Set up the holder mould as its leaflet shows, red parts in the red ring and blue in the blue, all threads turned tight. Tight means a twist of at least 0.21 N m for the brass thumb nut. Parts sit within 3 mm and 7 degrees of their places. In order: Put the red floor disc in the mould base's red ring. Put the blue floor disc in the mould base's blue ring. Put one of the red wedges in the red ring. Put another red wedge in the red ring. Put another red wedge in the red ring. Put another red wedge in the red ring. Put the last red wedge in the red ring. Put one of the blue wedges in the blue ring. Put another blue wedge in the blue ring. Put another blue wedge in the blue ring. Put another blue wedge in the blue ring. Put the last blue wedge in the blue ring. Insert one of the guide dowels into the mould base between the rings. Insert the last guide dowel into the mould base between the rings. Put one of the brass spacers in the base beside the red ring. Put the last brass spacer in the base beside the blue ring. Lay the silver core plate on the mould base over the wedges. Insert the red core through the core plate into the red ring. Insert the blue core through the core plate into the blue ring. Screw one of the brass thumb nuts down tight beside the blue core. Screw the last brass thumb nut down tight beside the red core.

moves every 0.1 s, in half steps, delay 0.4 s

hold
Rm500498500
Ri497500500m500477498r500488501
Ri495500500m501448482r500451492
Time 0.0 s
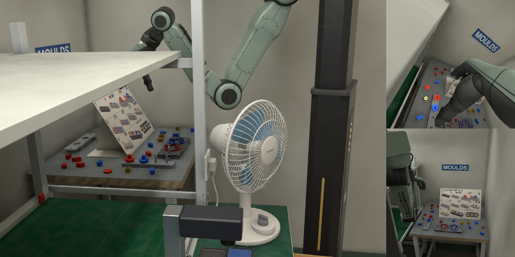C516 R445557598500600500411500546115t519487648i527625649m505626650r484626645e527567598

Ri493500499m502435455r502430465
Rm502453449r503440438
Rm502479464r504471444
hold
Rm501498492r500500491
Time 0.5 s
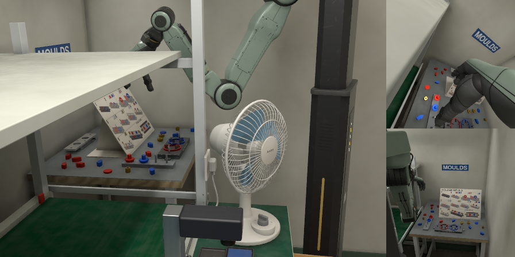C516 R445557598500600500411500546092t519487648i522623649m506573631r483577636e527567598

Ri500501500m500500494r500500498
R496500506t500503501i500497500
R491500513496500500500t500507501i500494500
R483508524491500500500t500510501i500491500
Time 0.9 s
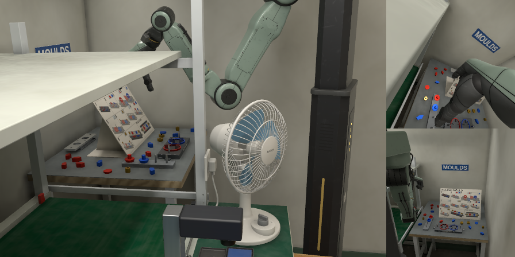C516 R445557598500600500411500546080t520487647i520621650m508552594r487548581e527567598

R472520538489498501500t500511500i500490500
R461538548488500499500t500510500i500490500
R452556552487502500500t500511500i500489498
R450572544490504503500t500510500i500489492
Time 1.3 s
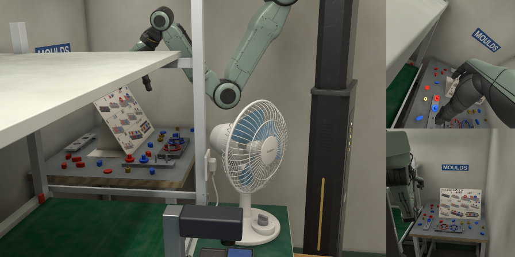C516 R443558601500600497411501546070t520494649i520614650m508553590r487548580e526566600

R453586532495506503500t500510496i501490487
R456596515501508502500t501511488i502491483
R457602503505510502500t501510484i501494490
R461606492507510501500t502508484i501496494
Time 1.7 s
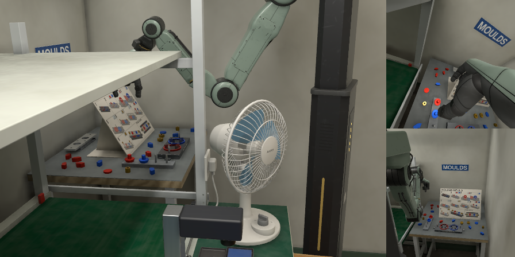C516 R433569611500599488412506546050t520507649i520599647m508553590r487548580e526567608

R464608486509512500500i500497498
R468608480510512502500t500502498i500501500
R471606476510510502500t500509498i501493497m500500498r500500498
R473606473510510502500t500500499i500499499m500500499r500500499
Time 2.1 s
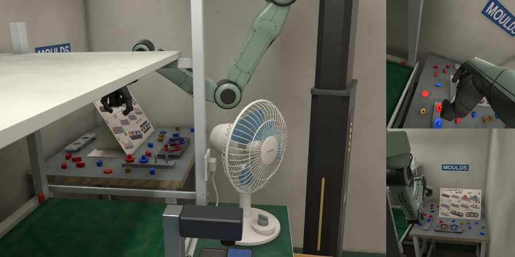C516 R423591612500599490415506552031t521521633i522590632m508553590r487548580e529569607

R477604471509510500500t500499500i501498499m500499500
R480596472507508501500t501507498i501493499m500500498r500500498
R484582477504506503500t500501500i500502501m500500501r500500501
R491562482502504504500i499503501
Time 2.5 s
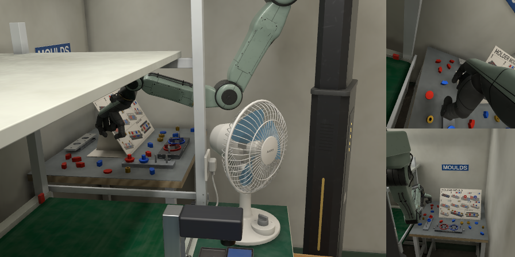C516 R417612609501600496419503559024t522526629i522586630m508553589r487548579e529568604

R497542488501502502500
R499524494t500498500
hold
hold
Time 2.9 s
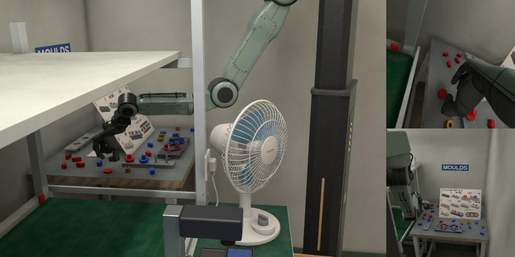C516 R413633604500600500423501564022t522527629i523586630m508552589r487548579e524565600

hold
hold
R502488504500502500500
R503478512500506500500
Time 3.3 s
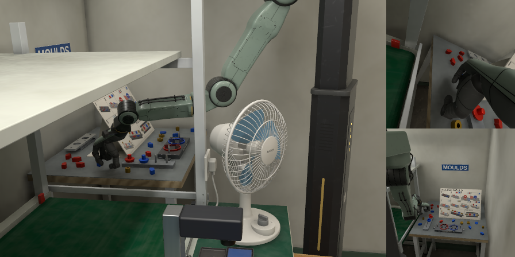C516 R413636603500600500423500564025t522526629i522587630m508552590r487548580e523565600

R505478529500514500500
R508484545500522500500
R512498556500528500500
R513514558502528499500
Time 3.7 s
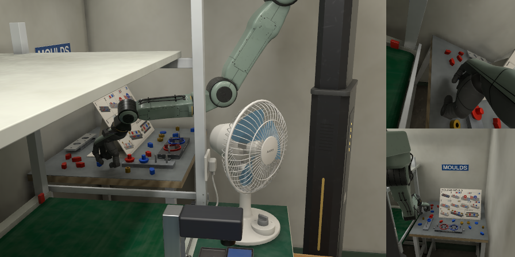C516 R413634604500600500424500565025t522526629i522587630m508552590r487548580e523565600

R509522542502520499500
R504524522500510500500
R502516508500504500500
hold
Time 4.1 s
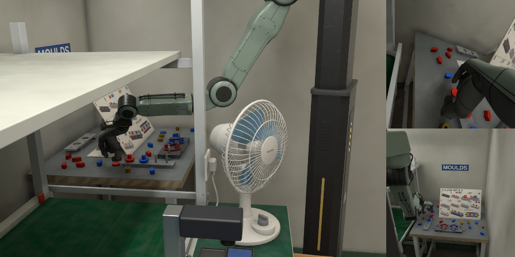C516 R415633615500600500438500579025t522526629i522587630m508552590r487548580e523565602

hold
hold
hold
R501492502
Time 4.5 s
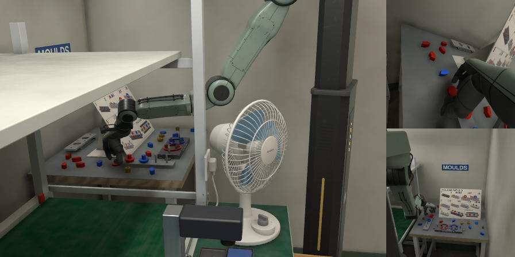C516 R416637618500600500442500582025t522526629i522587630m508552590r487548580e522564603

R501486506
R503492514
R502504523
R501512520
R502514513
hold
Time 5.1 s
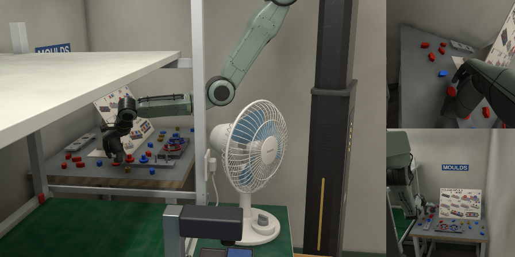C516 R416635619500600500442500582025t522526629i522587630m508552590r487548580e522565603

hold
hold
R500500500
hold
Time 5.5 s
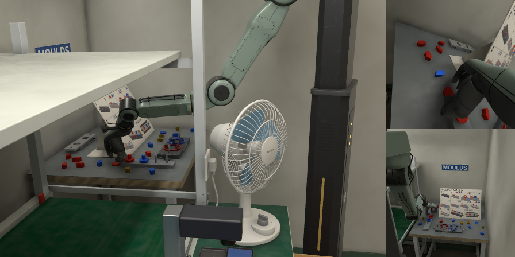C516 R417637623500600500442500582025t522526629i522587630m508552590r487548580e522565605

hold
R500510500
R500522500t500502500i500498500
R500526500t500505500i500495500
R500524500
R501514502i501495500
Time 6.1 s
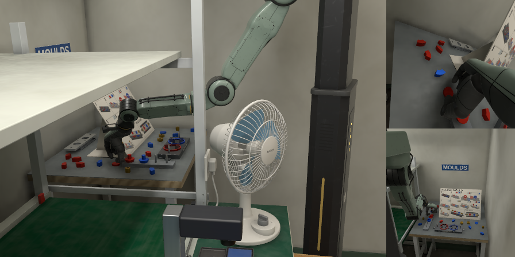C516 R416638623500600500442500582025t522526629i522587630m508552590r487548580e522565605

Rt500502500i500495500
R502504499
Rt500502500i500496501
Rt500499500i500500501
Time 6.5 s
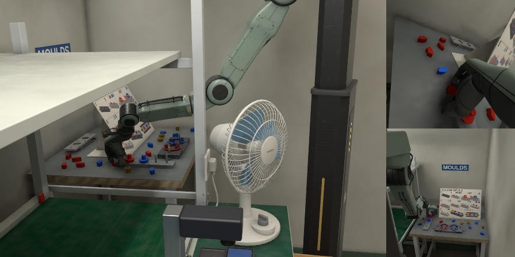C516 R416642623500600500442500582019t522530629i523583630m508552590r487548580e521564605

Rt500500499i500499499m500500499r500500499
Rt501503499i501497499m500500496r500500497
Rt501505498i501495498r500500496
Rm500500496
Rt500505499i501494499m500500496r500500496
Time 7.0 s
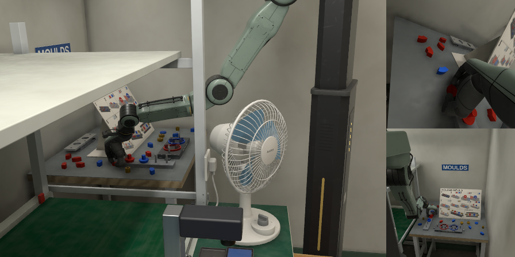C516 R416642623500600500442500582016t522531629i523579630m508552590r487548580e521564605

Rm500500496
Rm500500496r500500497
R502502499m500500496r500501497
R502494499
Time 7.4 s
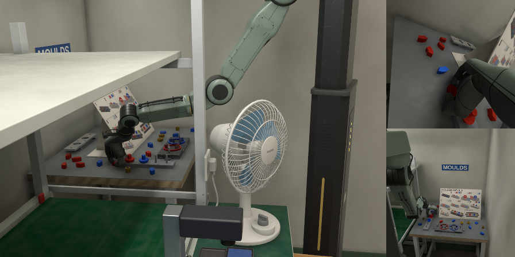C516 R416643623500600500442500582014t523532628i524579630m508553585r487548576e521564605

R502480499m500500497r500501497
R505462502503502501500m500501497r500501497
R512448505
R529438510504506500500
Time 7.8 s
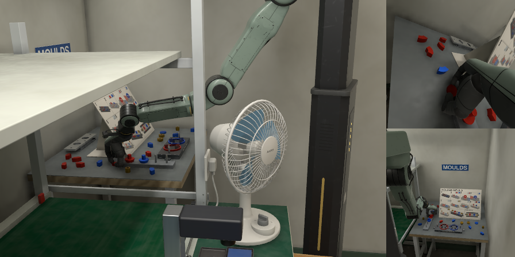C516 R416642623500600500442500582014t523532629i524579630m508553580r487549572e521564605

R549434518506510499500m500501499r499502499
R571438528508510498500
R587448538510510497500
R598466546508510498500
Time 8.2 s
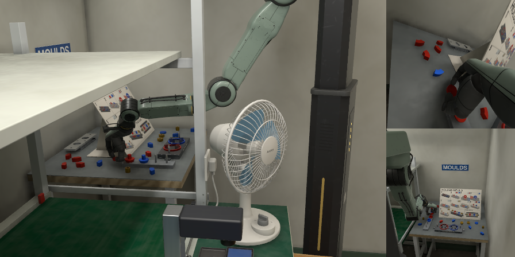C516 R418633624499600501443498582015t523532629i524578631m508554577r487550569e527567605

R602482550506508499500
R602498555507504501500
R600510560507502501500
R596520565505504502500
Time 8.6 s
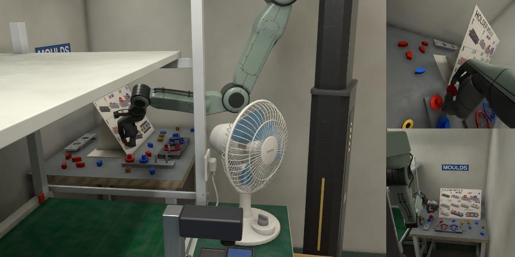C516 R435620631500600507450493586015t523532629i524578631m508554576r486552568e542574606

R587526564505504502500
R570534557505504502500
R552538544504506500500
R531536527504504500500
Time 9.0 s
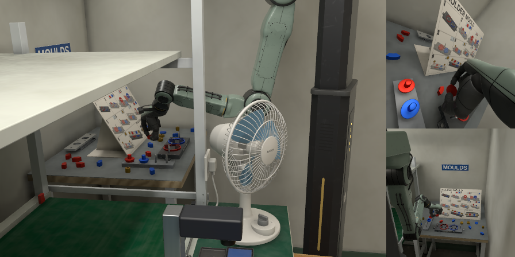C516 R457620643498599512453489587015t523532629i524578631m508554576r486552568e564579608

R513530514
R504518505
hold
hold
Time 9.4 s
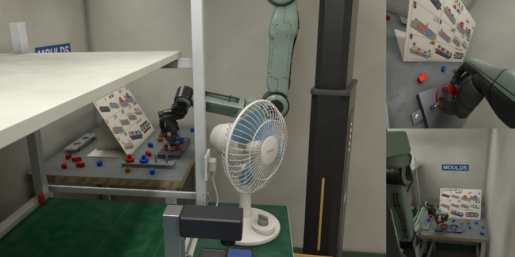C516 R471628655498599514456486589015t523532629i524578631m508554576r486552568e575580608

hold
hold
hold
hold
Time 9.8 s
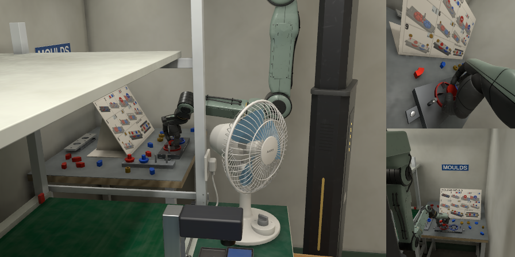C516 R472631656497599515456485588015t523532629i524578631m508554576r486552568e576580608

R499504498
R499508498
R499508498
R499506498
R499504498
R501504497
R501504497497500499500
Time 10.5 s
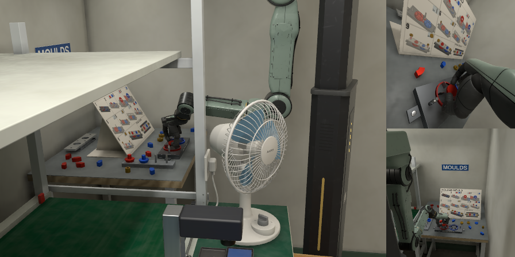C516 R472632656498599515456485588015t523532629i524578631m508554576r486552568e576580608

R500504500492500497500
R500504504480500496500
R498502505474500497500
R499500503483500497500
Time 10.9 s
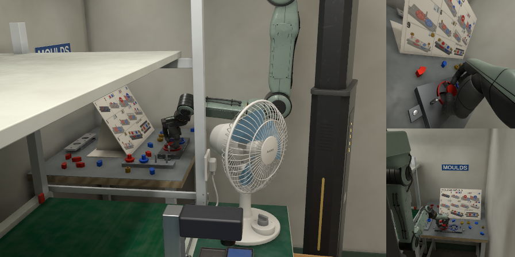C516 R472633655498599515456485589015t523532629i524579631m508554576r486552568e576580608

hold
hold
hold
R500500500
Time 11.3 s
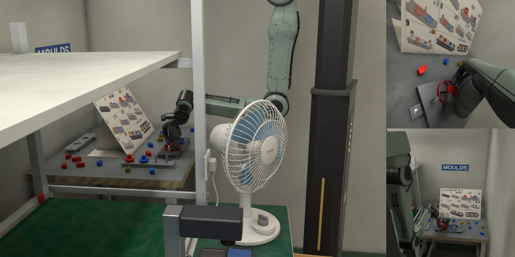C516 R472634655500600501456499590015t523533629i524579631m508554576r486552568e573580608

hold
hold
R500504500
R500508500
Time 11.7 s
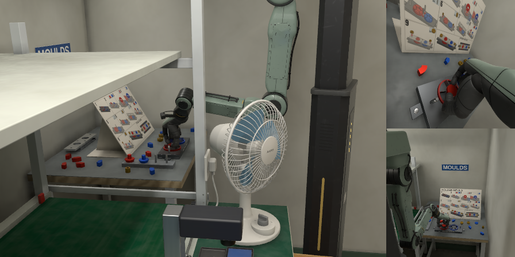C516 R472634655500600500456500590015t523533629i524579631m508554576r486552568e573580608

R500510500
R500508500t500503499i501495498
R500504500t500501499i500498499
Rt500499500i500501500
R500500500
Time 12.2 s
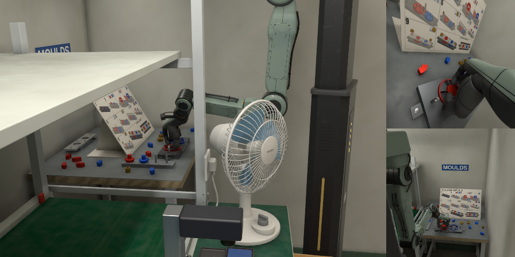C516 R472636655501600500456500590015t523533629i524579631m508554576r486552568e573580608

Rt500498500i500501500
Rt500497500i499504500m500499504r500499503
Rt500495500i499506500m500498508r500499506
Rt500497500m500498509r500499506
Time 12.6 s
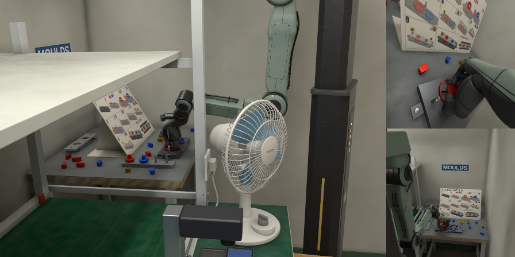C516 R472636655500600500456500590016t523532629i524579631m508554576r486552568e573580608

Rt500498500m500499508r500499506
Rm500500506r501498505
Ri499501500r501498505
hold
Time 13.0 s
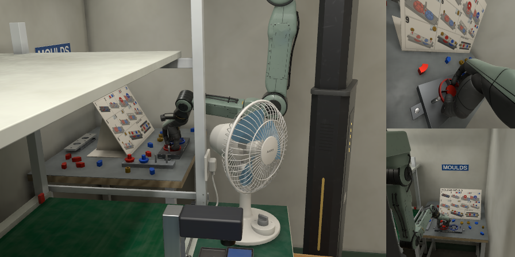C516 R472636655500600500456500590021t523528629i523584631m508552583r486551573e573580608

Rt499499500m500500501
hold
R500500500
R500490500i500502499
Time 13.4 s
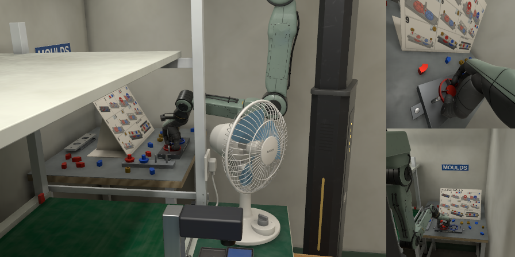C516 R472636655500600500456500590022t522527629i522585631m508552589r487548579e573580608

R501478502
R502476508500502500500t501501500i500501500
R502480517500506500500t501498500i500502500
R503474534500512500500
R506464553500516500500t500498500i500501500
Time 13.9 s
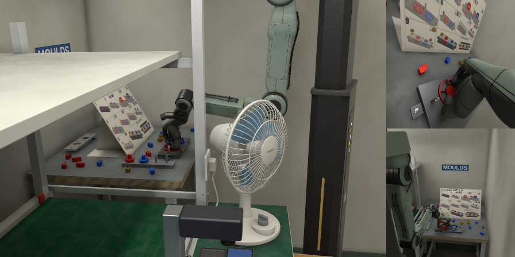C516 R472634655500600500456500590023t522527629i522586630m508552589r487548579e573580608

R508452572500522500500
R510442584500528500500
R511438590500530500500
R511438592501530497500
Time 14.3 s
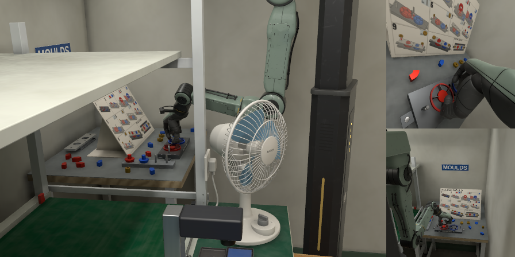C516 R473628663500600500463500593026t523525629i522588630m508552589r487548579e570580610

R512436594501530497500
R511436592502530499500
R511436592502530499500
R511438590502528499500
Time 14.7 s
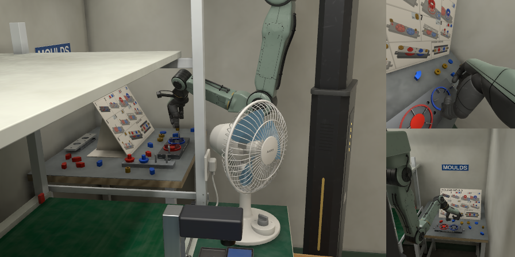C516 R475616679500600499481501598026t522525629i522588630m508552589r487548579e563579614

R509444582502526499500
R506452568502522499500
R506464548502516499500
R504478531500510500500
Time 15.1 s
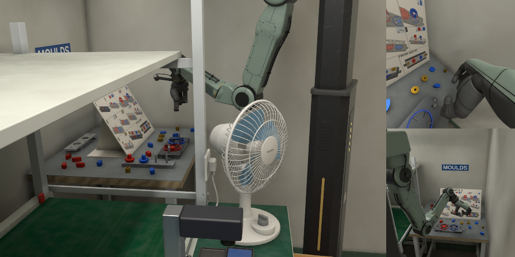C516 R478600702500600499507501600026t522525629i522588630m508552589r487548579e547574627

R503490514500506500500
hold
hold
B500500501
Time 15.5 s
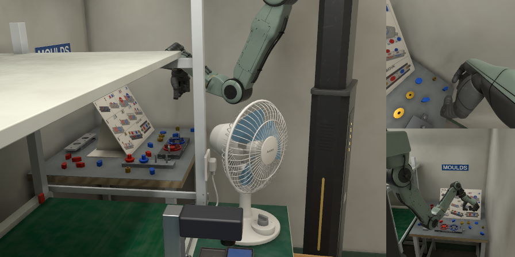C516 R480592714500600499520501598026t522525629i522588630m508552589r487548579e540569635

B500500509
B500500524
R497498499 B500500537
R497498497 B500500541
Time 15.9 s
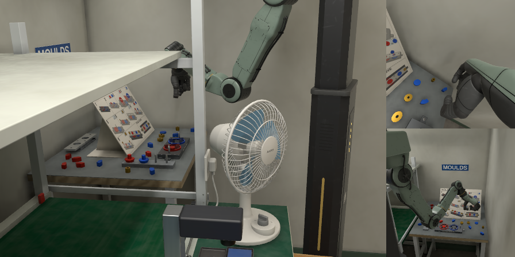C516 R480592714500600500521500598026t522525629i522588630m508552589r487548579e540569636

B500500535
B500500523
B502500508
R503500503 B511500500
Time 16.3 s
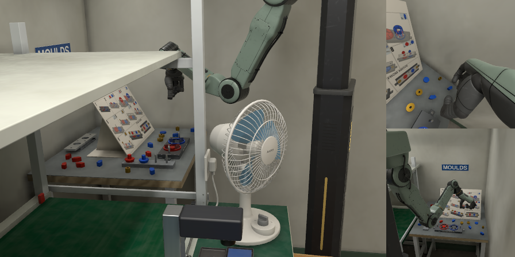C516 R469592703500600500511500599026t522525629i522588630m508552589r487549579e536569630

B523500498
B527500499
B520500500
hold
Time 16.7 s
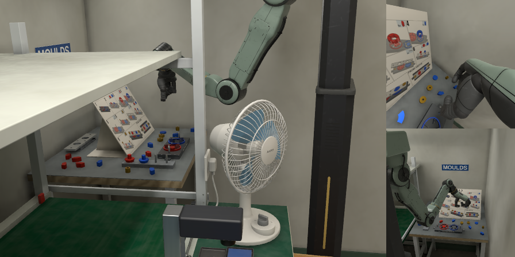C516 R464591698500600500507500600026t522525629i522588630m508552589r487549579e533569628

hold
hold
R504498499
hold
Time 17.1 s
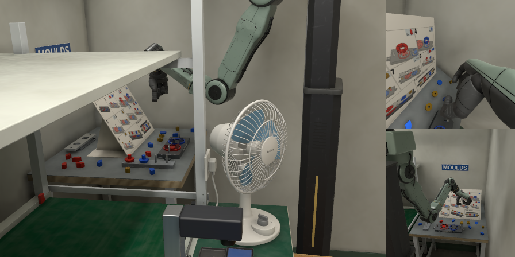C516 R453593702501600499507501600026t522525629i522588630m508552589r487549579e525569631

hold
hold
hold
hold
